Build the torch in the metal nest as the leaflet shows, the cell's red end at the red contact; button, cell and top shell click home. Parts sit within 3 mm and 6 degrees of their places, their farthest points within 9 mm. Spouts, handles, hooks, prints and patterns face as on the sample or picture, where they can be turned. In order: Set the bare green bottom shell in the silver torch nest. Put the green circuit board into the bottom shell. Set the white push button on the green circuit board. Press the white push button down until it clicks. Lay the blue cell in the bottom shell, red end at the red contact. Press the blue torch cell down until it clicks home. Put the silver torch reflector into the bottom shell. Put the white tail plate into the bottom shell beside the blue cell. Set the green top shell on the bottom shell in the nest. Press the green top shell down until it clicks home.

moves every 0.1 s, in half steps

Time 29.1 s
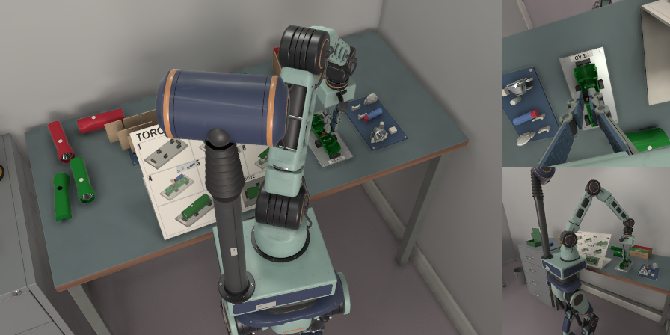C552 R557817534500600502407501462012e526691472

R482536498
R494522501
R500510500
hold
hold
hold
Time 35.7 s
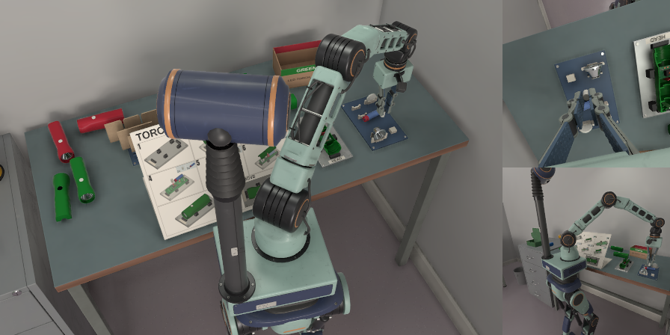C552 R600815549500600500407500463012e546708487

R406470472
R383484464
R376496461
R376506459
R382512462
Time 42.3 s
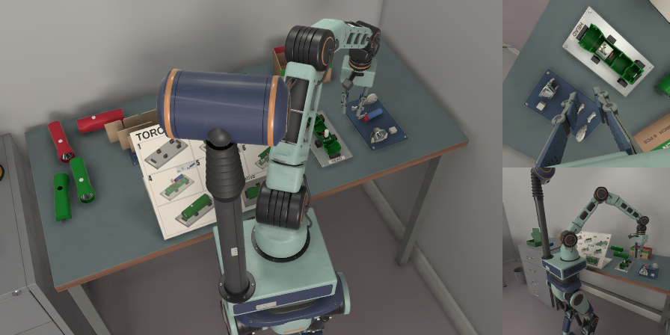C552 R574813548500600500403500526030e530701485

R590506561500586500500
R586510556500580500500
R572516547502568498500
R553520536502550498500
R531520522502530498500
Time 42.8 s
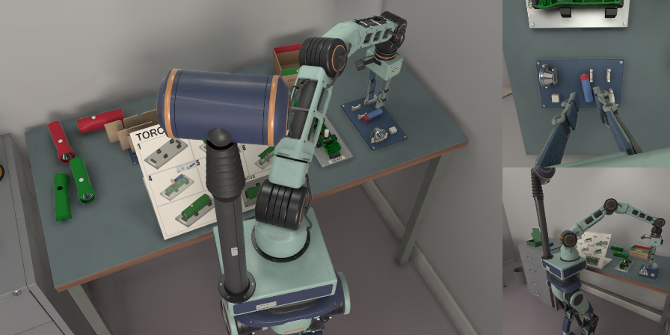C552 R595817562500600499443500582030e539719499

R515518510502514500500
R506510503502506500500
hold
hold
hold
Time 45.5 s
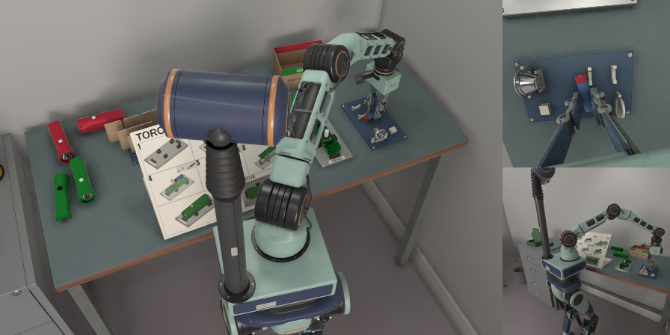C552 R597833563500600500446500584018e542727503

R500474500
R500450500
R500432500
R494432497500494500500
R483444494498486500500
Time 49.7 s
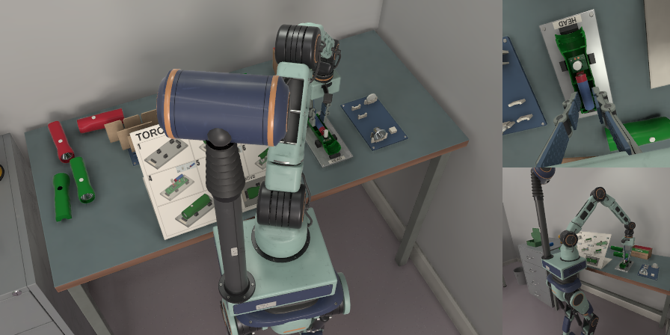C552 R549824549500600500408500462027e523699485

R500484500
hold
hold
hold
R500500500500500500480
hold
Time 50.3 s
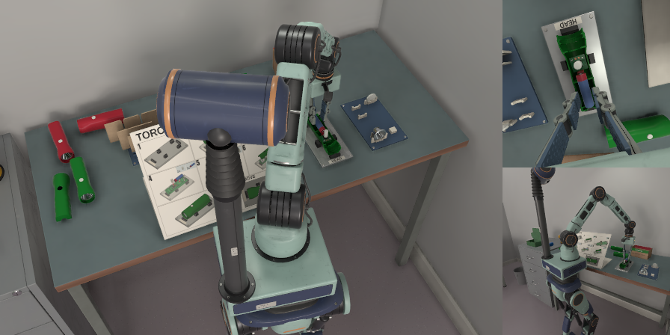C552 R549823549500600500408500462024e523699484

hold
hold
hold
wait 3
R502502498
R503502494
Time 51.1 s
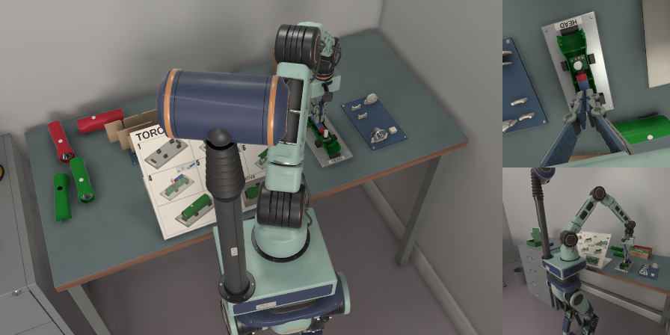C552 R549823549500600500408500462003e523698484

R503506494
R501510496
R502516498
R500516498
R500522498
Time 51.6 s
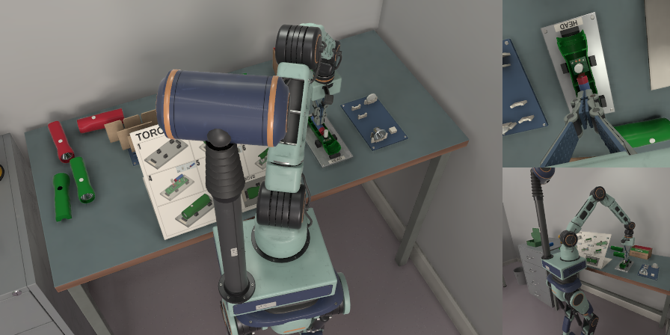C552 R549825548500600501408501462000e524699485

R500526498498500500497
R500524498
R500526498
R500528498
hold
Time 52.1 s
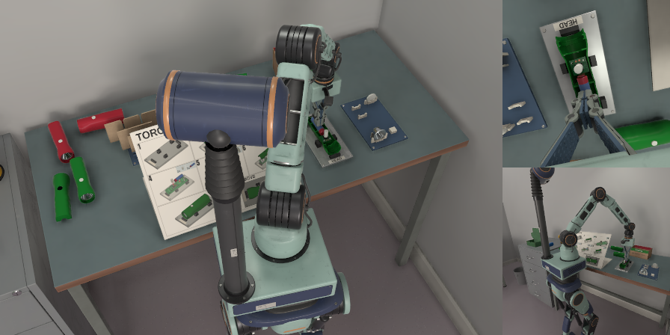C552 R549826548501600501408501462000e524700486

hold
R500516498498500502506
R500504498
R500496498
R498488498
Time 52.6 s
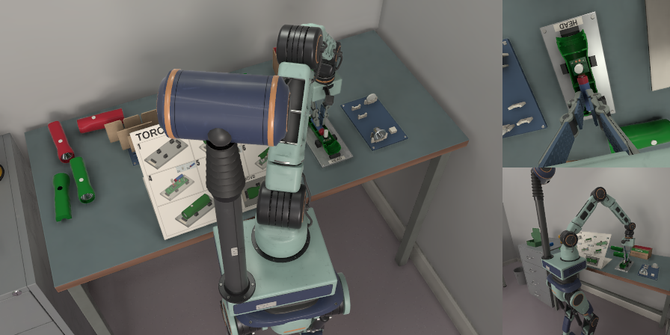C552 R549826548500600500408500462012e524699485

R498488498
R500494500500500500497
hold
hold
hold
hold
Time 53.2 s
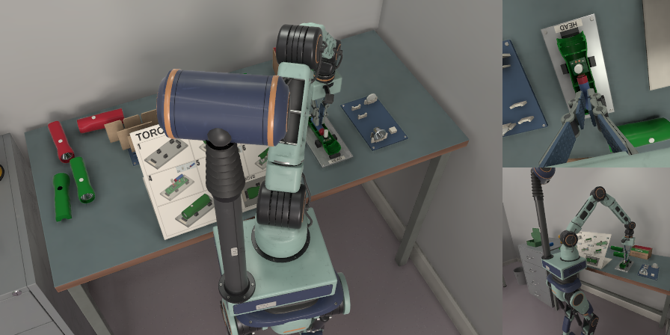C552 R549824548500600500408500462008e524699485

R500490500500500498540
R502478500500500498540
R514464498500500500540
R531458494500500500535
R563464488
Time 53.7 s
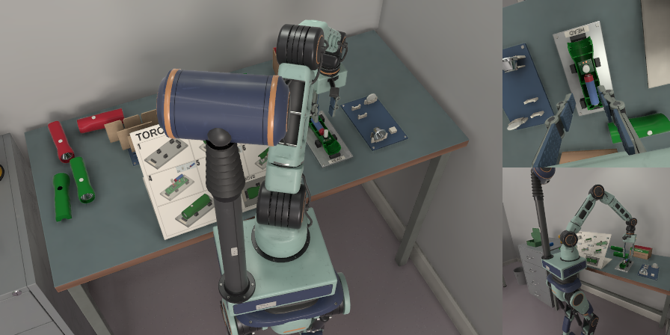C552 R554816547500600500408500462054e524696481

R588476481
R610488478
R612496476
R614502476500502500500
R612508478
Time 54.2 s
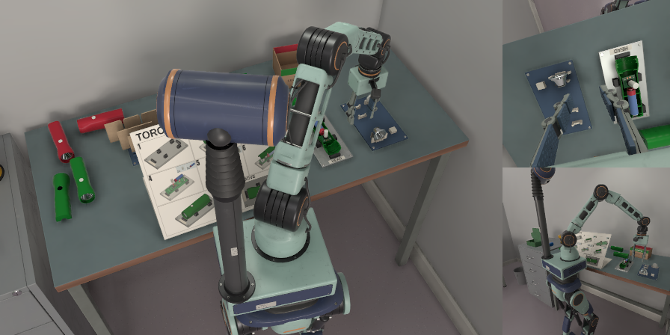C552 R580814541500600500407500462055e536698480

R594516482
R575520485
R547522490
R522520495
hold
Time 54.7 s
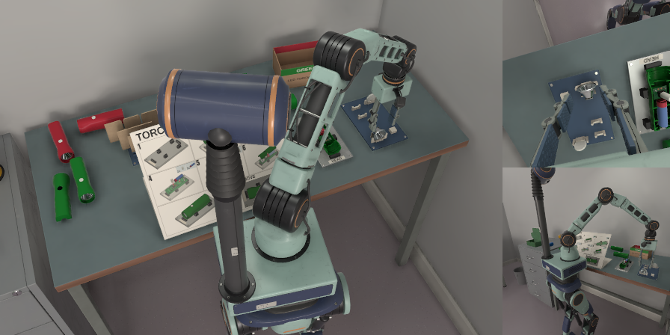C552 R597819537500600500407500462055e546704482

R500504500
R500500500
hold
R498502500
R498516500
R500530498
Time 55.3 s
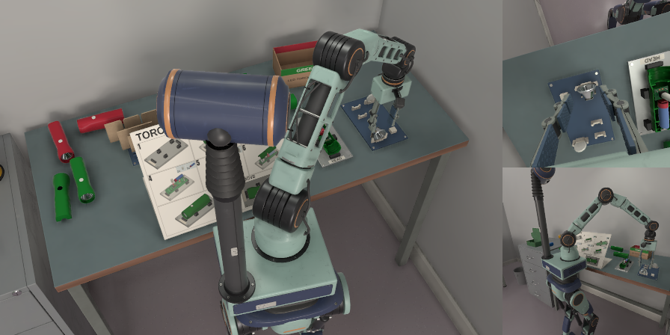C552 R597821537500600500407500462055e546704483

R500534500
R500530500
R500522500
R500516500
hold
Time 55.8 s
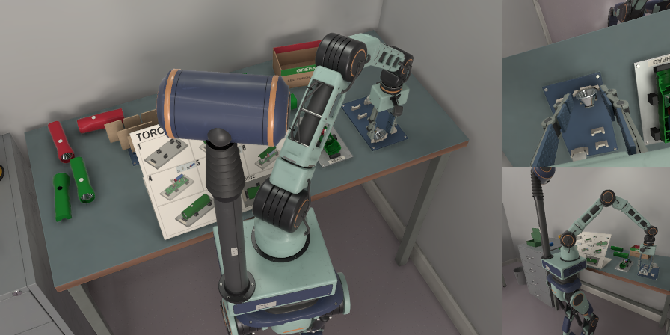C552 R597827537500600500407500462055e548707485

hold
hold
R500500500500500500460
R500500500500500500460
R500500500500500500460
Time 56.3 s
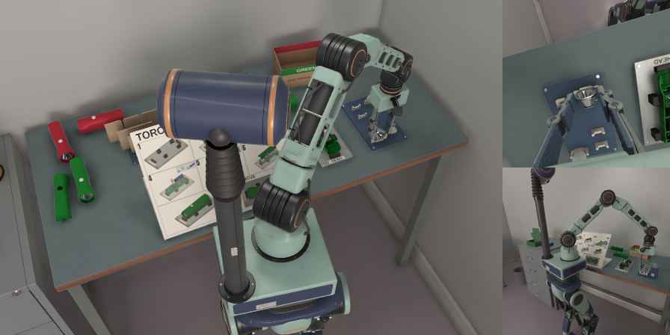C552 R597828537500600500407500462043e548707485

R500500500500500500460
R500500500500500500490
R500500500500500500490
R500500500500500500490
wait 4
R500490500
R500476500
R500454500
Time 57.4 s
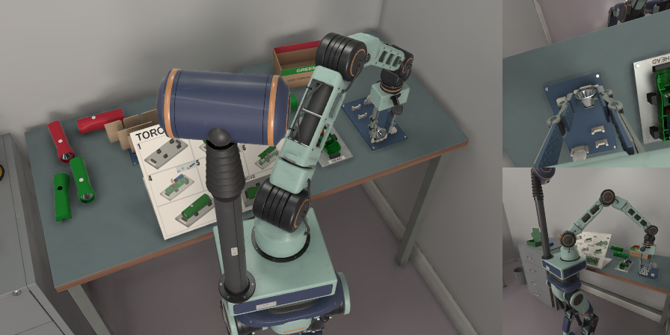C552 R597826537500600500407500462042e547706484

R498436498
R489436495
R475446491
R443464481
R410476471
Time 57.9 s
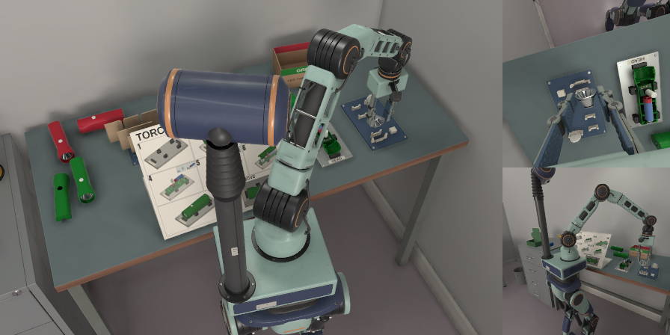C552 R591811535500600500407500462042e540698477

R391490465
R382498462
R391510463
R407520469
R441534481
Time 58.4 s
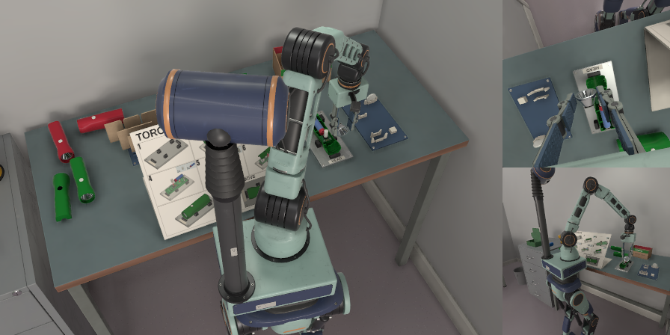C552 R562812526501600500407501462042e527688466

R468542490
R492536497
R500522500
hold
R500502500
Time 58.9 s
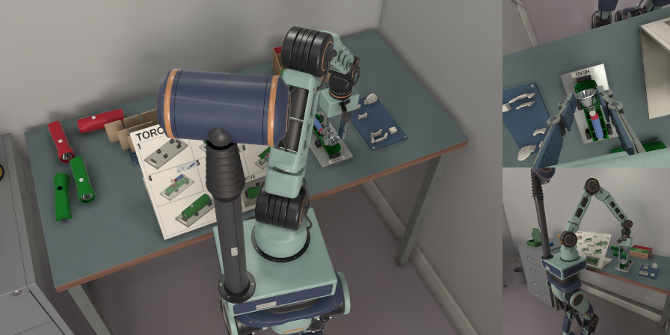C552 R558819525500600500407500463042e527689469

hold
hold
R500510500
R498520500
R498528500
R500530502
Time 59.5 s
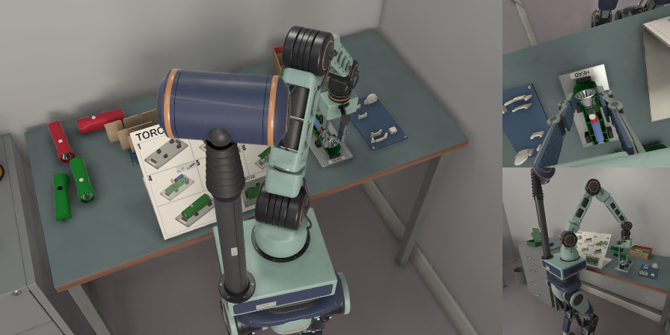C552 R558823525500600500407500463042e527690471

R500524500e500510516
R500514500e497506510
R500508498e499504506
R500508498
R500506500
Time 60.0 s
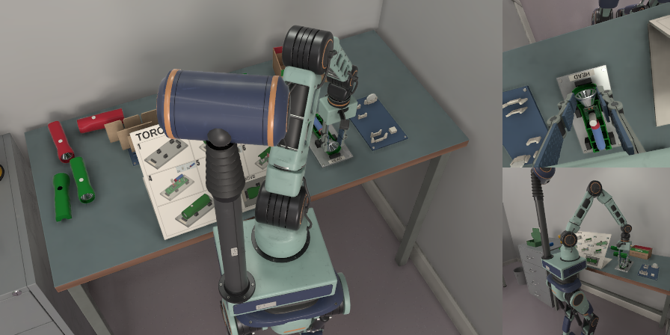C552 R558827525500600500407500463042e528692474

hold
hold
R500500500500498500510
R500500500500498500508
hold
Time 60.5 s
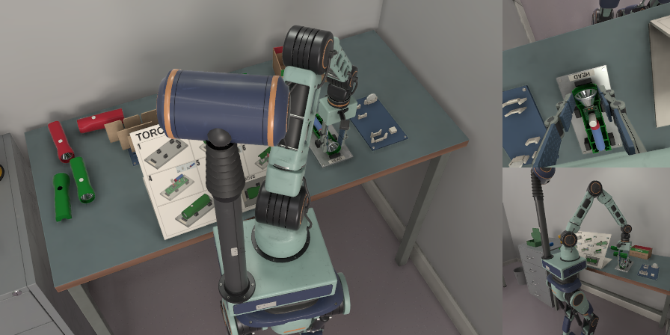C552 R558827525500600500408500462052e528692474

hold
hold
hold
hold
hold
R500486500
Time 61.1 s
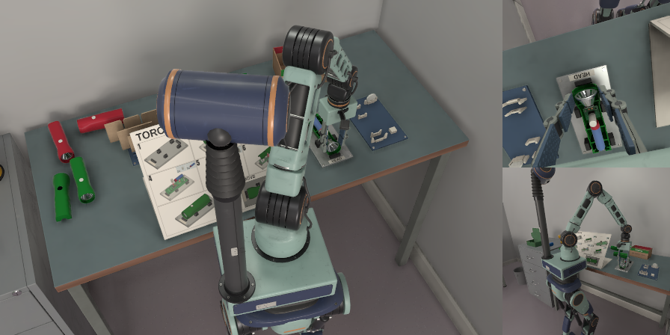C552 R558827525500600500408500462050e528692474

R500470502
R505454505
R512444515
R530448543
R549462572
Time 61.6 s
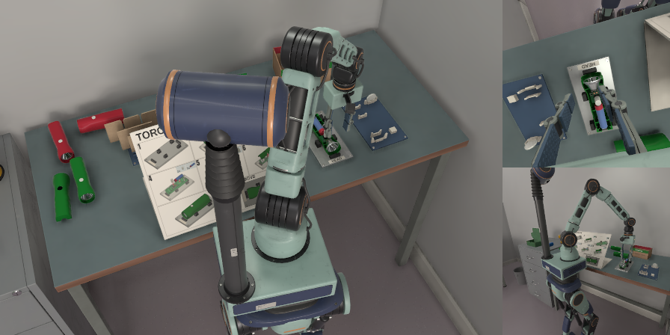C552 R563814531500600500408500462050e527690470

R566478594
R574488606500502502500
R574498606
R574502608
R574506608
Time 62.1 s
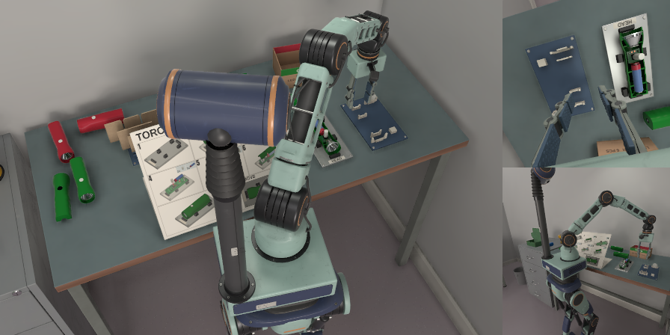C552 R580812556499600499407499462050e538707489

R574510606
R568520594
R556528578
R534528548
R515524524
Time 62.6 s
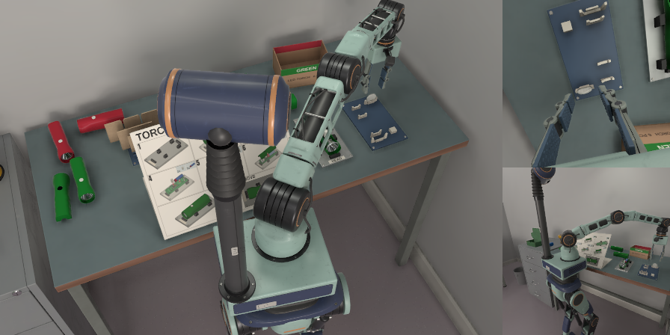C552 R596818578499600498407498462050e551737504

R505512509
R501504504
hold
hold
R500500500
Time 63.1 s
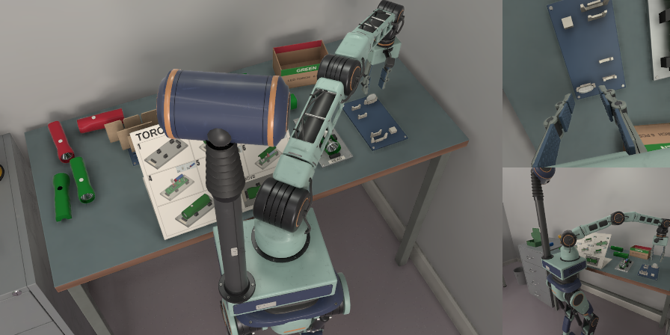C552 R596819579500600500407499462050e551738505

R500502500502500500496
R500516502
R499530504
R499542504
R500540502
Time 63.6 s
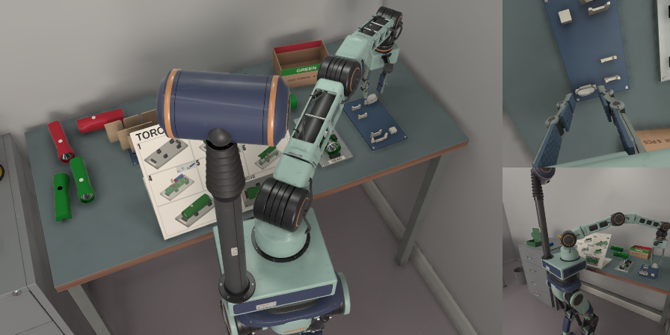C552 R596826580500600500407500462046e551740505

R500528498
R500518498
hold
hold
hold
R500500502500500500482
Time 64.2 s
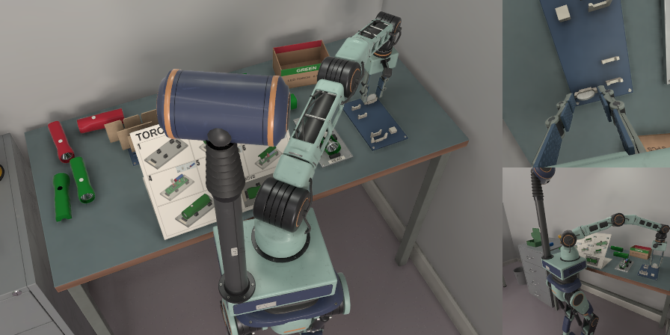C552 R596829579500600500407500462046e552741506

hold
R500500500
hold
hold
R500500500500500500492
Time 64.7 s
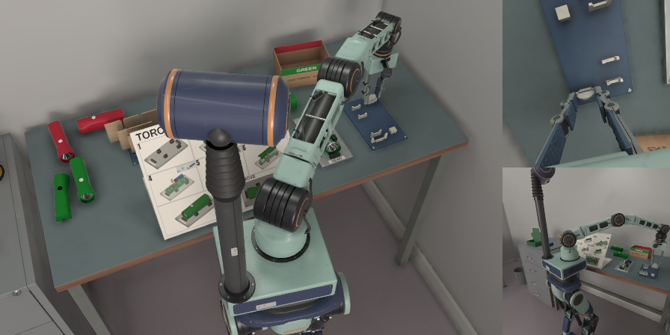C552 R596829580500600500407500462034e552741506

hold
hold
R500490500
R502476500
R502452500
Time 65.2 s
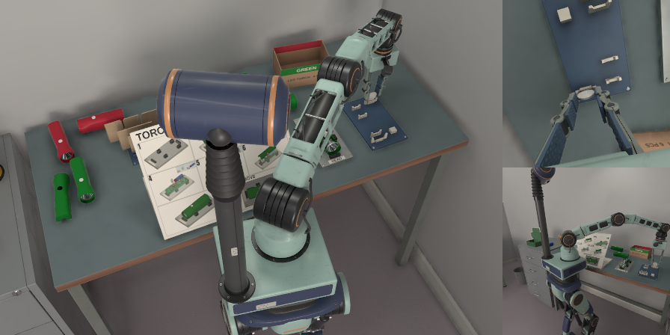C552 R596826580500600500407500462034e552740505

R498434498
R487432494
R470442488
R436458474
R406472461
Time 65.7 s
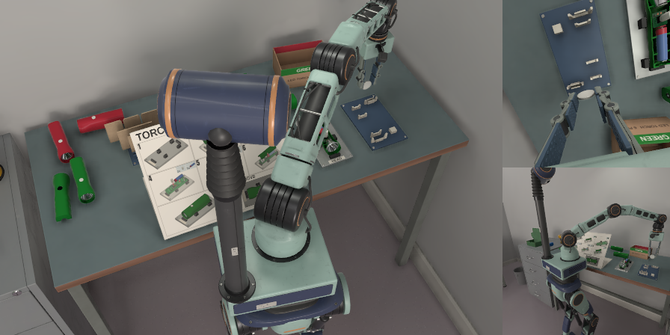C552 R586811576500600501407500462034e546726501

R387482452
R383492448
R378502447498500500500
R383510448
R391520453e442460469
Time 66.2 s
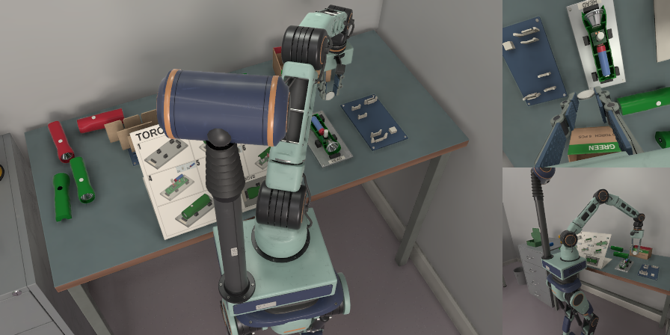C552 R555810562501600502407501462034e527703489

R412530461
R442544475
R474550489
R494540497
R500524500
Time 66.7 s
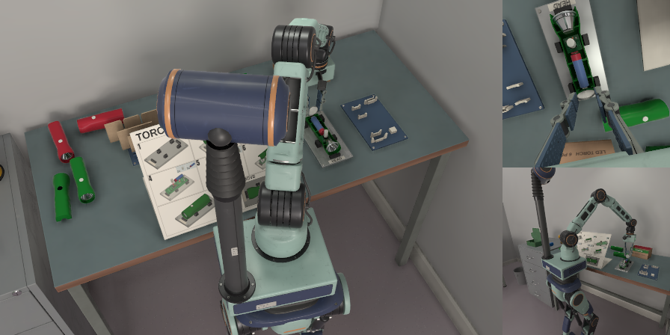C552 R545821558500600501407500462034e521701488

R500508500
hold
hold
R500512500
R502526502498500500500
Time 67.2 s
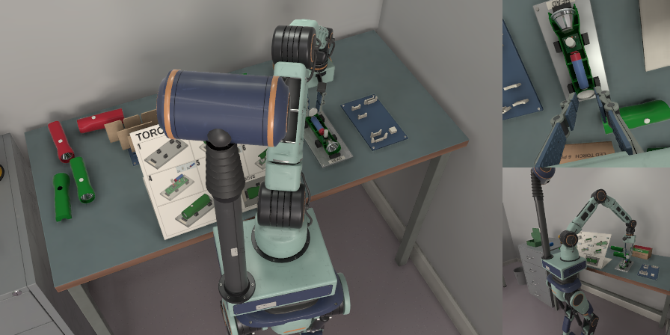C552 R545822558500600501407500462034e521702489

R502526502
R500518502
R500512500
R500512498
hold
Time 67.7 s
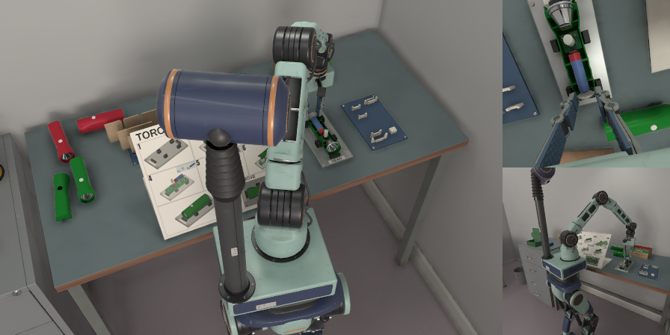C552 R545827558500600500407500462034e522705491

hold
hold
R500500500500500500510
R500500500500500500507
hold
hold
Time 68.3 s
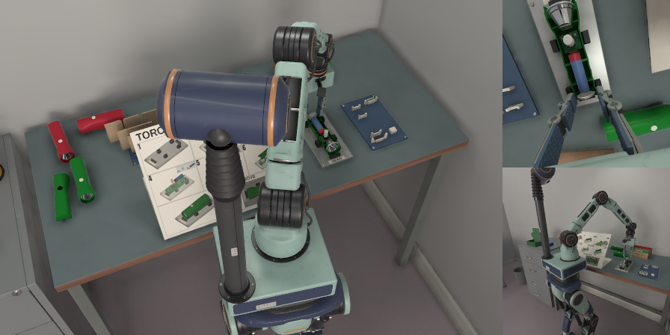C552 R545827558500600500407500462041e522705491

hold
hold
R500488500500500500512
R498470500
R492442501
R482420504
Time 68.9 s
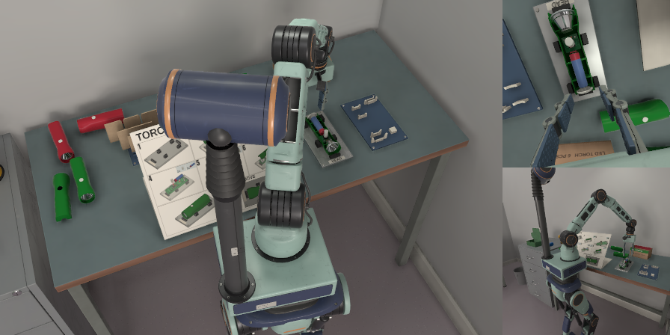C552 R544818558500600500407500462053e521702489

R461406507
R440410507
R428428505500494500500
R424446502500486500500
R411460495498476500500
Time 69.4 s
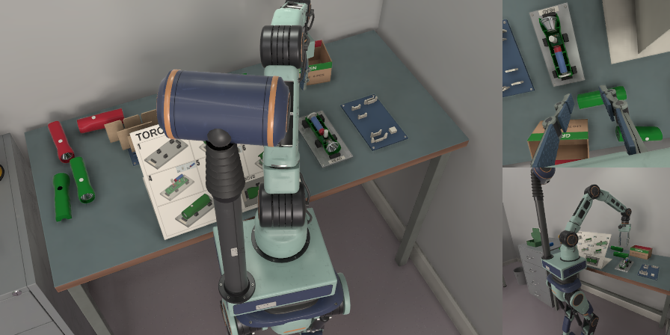C552 R527799559500600501410500456053e514695480

R392464491498466500500
R381472483500456500500
R376478477500448500500
R380484473500442500500
R377488469500438500500
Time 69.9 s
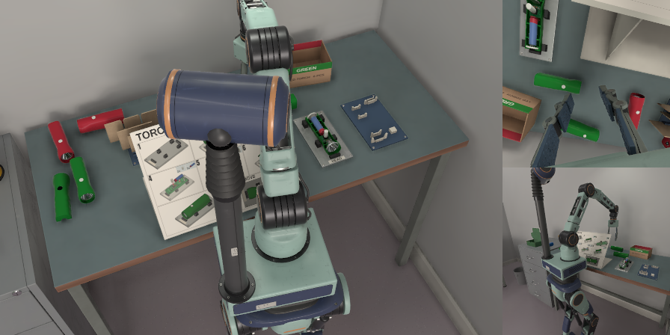C552 R494792554500600501440501420053e507691473

R377492465500434500500
R378496463498430500500
R380500461498426500500
R382504458500426502500
R381506452500422502500
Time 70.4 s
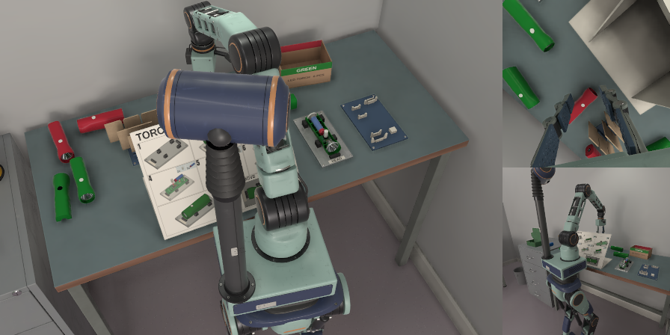C552 R461792544500600500503500400053e499690471

R383508450500420500500
R385508450500422500500
R385506448498422502500
R383502448498420502500
R387502450500424502500
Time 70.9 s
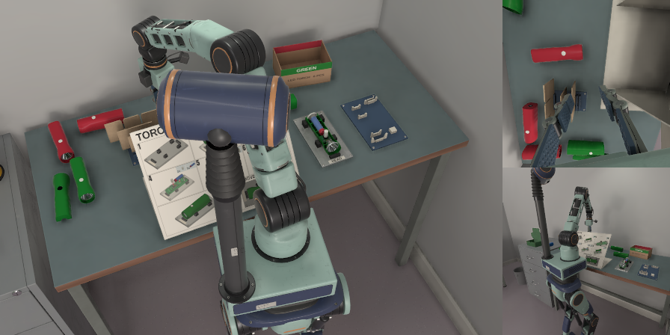C552 R430793530501600500571499429053e491694473

R385502448500426502500
R382502444500428500500
R388508446500434500500
R388514442500436502500
R392520439500442502500
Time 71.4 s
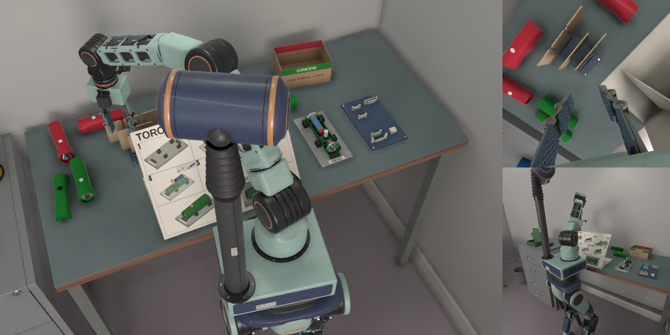C552 R399796515501600500599499486053e476702477

R395524437500446502500e431542497
R397530436500454502500
R401534436500460502500
R416534444500472502500
R427534449500482502500
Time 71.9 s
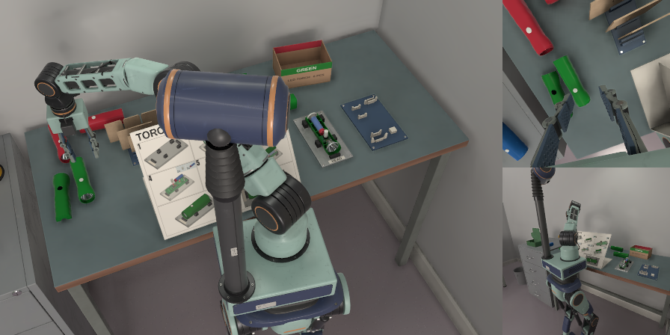C552 R375803500501600500598499521053e456716475

R425538447
R416548442
R423552445
R436550454
R462538471
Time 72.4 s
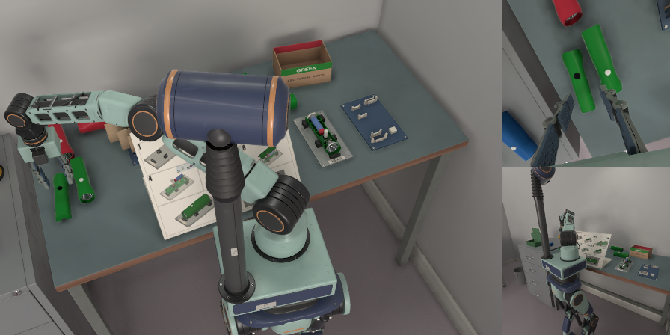C552 R355815486501600500597499525053e439734467

R480526486
R494510497
hold
hold
hold
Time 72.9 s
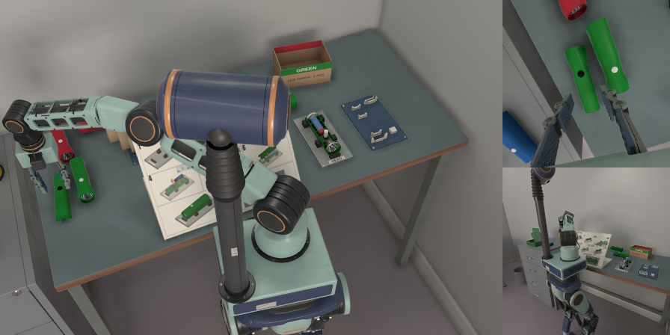C552 R352819484500600501597500525053e437737466

hold
R498514500498496500500
R498530500
R498554500500496500500
R500566500
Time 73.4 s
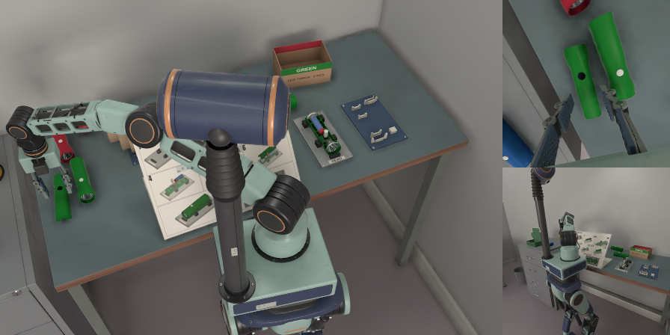C552 R352827484500600500596500527053e437740467

R500558498
R500536500
R500520500
R500512500
R500506500
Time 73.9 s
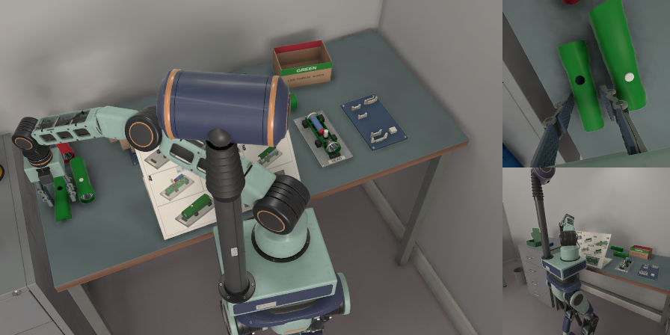C552 R352835484500600500596500527053e436744467

R500502500
hold
hold
R500500500500500500460
R500500500500500500460
R500500500500500500460
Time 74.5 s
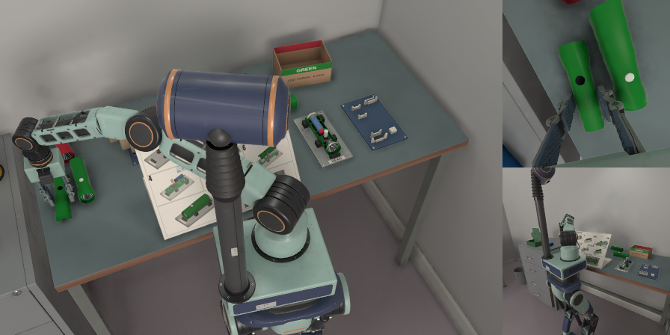C552 R352835484500600500596500527042e436744467

R500500500500500500460
R500500500500500500490
R500500500500500500490
R500500500500500500490
R500500500500500500490
hold
